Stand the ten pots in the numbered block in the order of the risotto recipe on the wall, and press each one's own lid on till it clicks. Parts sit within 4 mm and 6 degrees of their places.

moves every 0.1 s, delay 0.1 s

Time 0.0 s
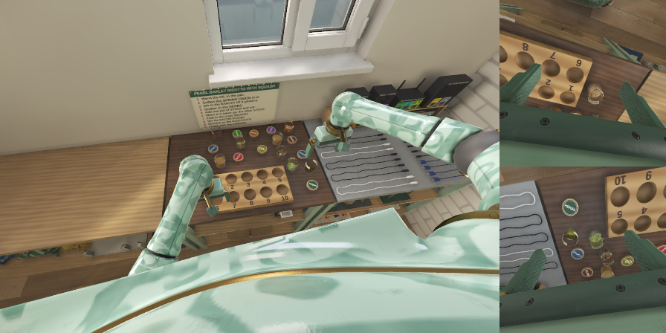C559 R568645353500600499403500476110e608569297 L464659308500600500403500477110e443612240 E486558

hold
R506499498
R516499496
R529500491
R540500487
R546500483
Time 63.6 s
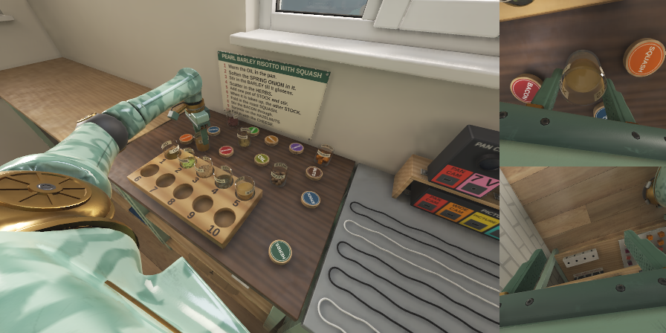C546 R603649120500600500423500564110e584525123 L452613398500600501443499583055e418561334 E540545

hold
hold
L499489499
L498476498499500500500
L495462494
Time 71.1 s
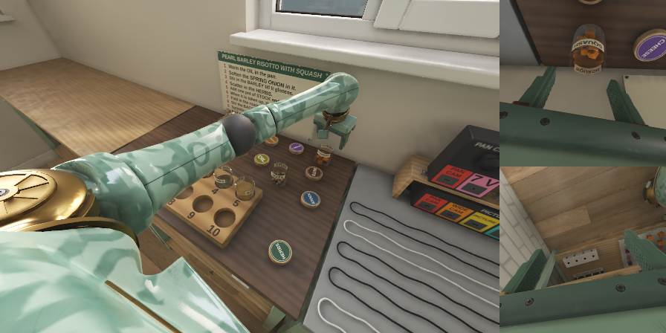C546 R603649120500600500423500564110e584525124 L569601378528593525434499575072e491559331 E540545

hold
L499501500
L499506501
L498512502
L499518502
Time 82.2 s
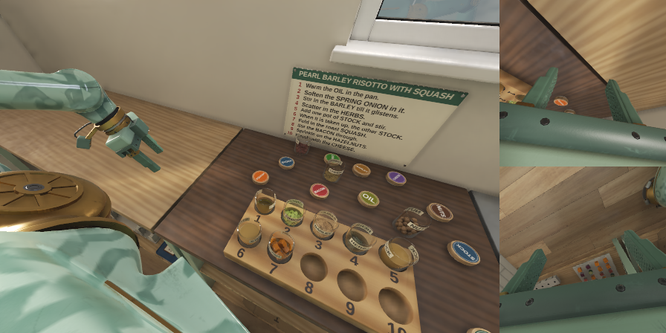C546 R603649120500600500423500564110e584525124 L434593346536593508480500598068e379514284 E540545

Le492525496
Le492527496
L501500499e493527496
Le495527497
Le496528498
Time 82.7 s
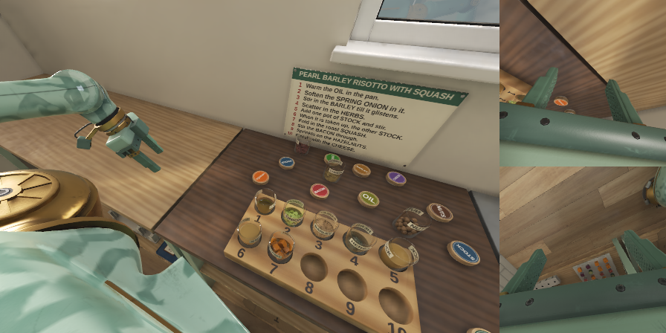C546 R603649120500600500423500564110e585525124 L434593346536593508480499598068e376526282 E540545

L500500500499500500500e497528499
Le498527500
Le499520500
hold
hold
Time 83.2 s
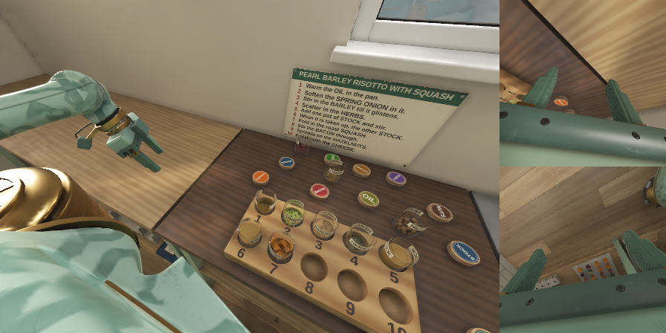C546 R603650120500600500423500564110e585525124 L434593346536593508480500598068e374540281 E540545

L511499503500500500504
L523498508500499500500
L536499514500496500500
L545500518500494500500e514500542
L550501520500494500500e518502546
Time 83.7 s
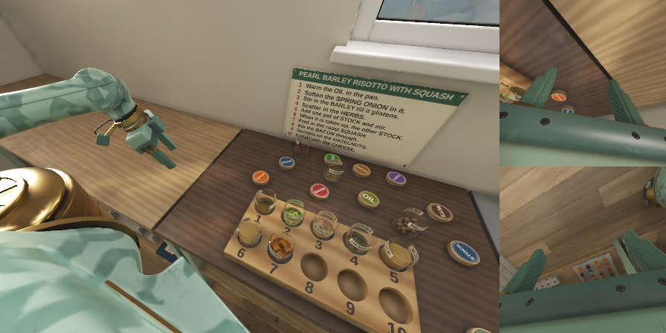C546 R603650120500600500423500564110e585525124 L446593350536593509476500597072e376539290 E540545

L551501520500493499500e523501547
L551502520500493499500
L551502520501493500500
L551503520501493500500
L551503520501493500500
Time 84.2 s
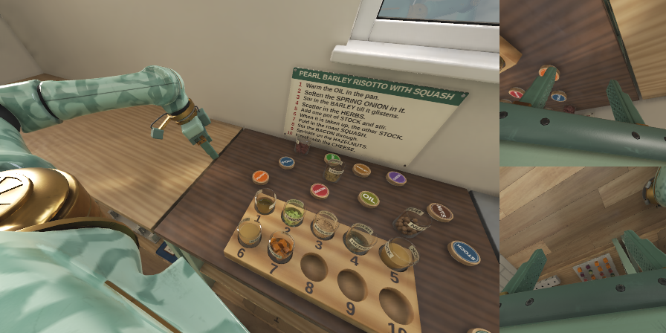C546 R603649120500600500423500564110e584524124 L473594361534593513464500593072e390540315 E540545

L551503520500493499500
L551502519500493499500
L551502520501493500500e545500530
L551502520501493500500
L550502520501493500500
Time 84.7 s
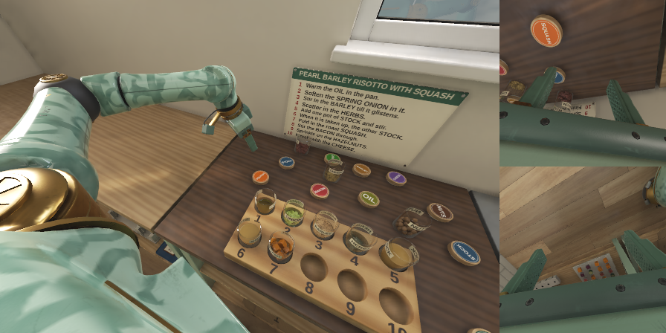C546 R603649120500600500423500564110e584524123 L498596370533593517454500589072e412542334 E540545

L550503520501493500500
L550503520501493499500
L550503520501493499500
L550503520501493500500
L550503521501493500500
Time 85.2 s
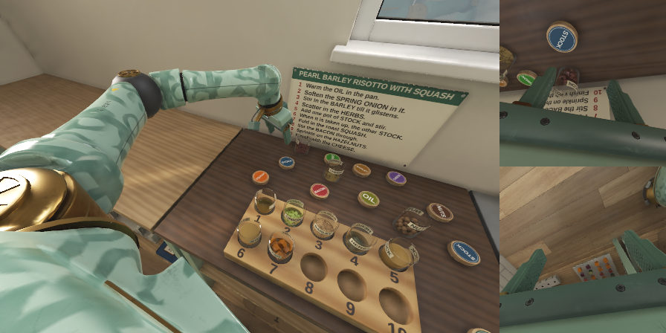C546 R603649120500600500423500564110e584525123 L525598380530593521443500582072e441543344 E540545

L549504520501493499500
L545505519501494499500
L534506515501496500500
L522506510
L510504505
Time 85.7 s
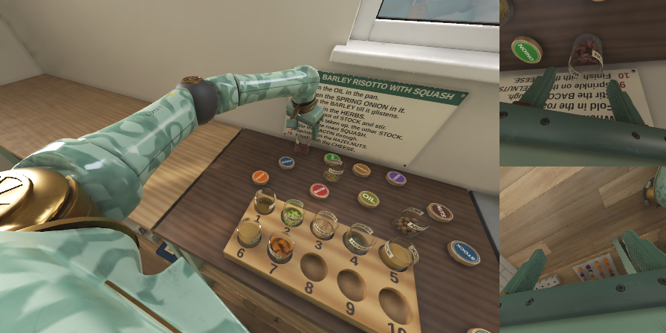C546 R603649120500600500423500564110e584524123 L550601390528593524434500575072e471545342 E540545

hold
hold
hold
hold
hold
L499500503500499499500
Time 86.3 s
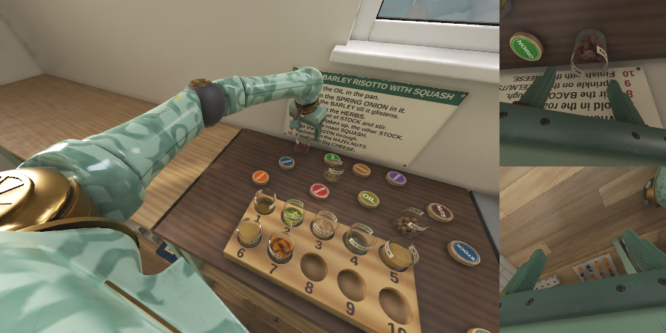C546 R603649120500600500423500564110e584525123 L553602391528593525434499575072e475546341 E540545

L500502506
L500507506
L500512505
L500516503
L500519501
